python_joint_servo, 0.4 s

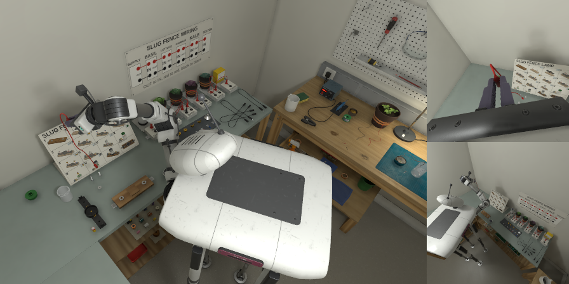R joints 59 121 -26 100 -92 108 51, 626 4 1450, 84 1 -55, 1 -100 0, 10. Torso joints 616. Base. Camera 43 525 2166, 12 -64 -76, -95 -29 9
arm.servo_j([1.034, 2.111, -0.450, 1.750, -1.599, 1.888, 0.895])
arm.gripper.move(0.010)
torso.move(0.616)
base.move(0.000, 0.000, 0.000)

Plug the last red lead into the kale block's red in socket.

arm.gripper.move(0.000)
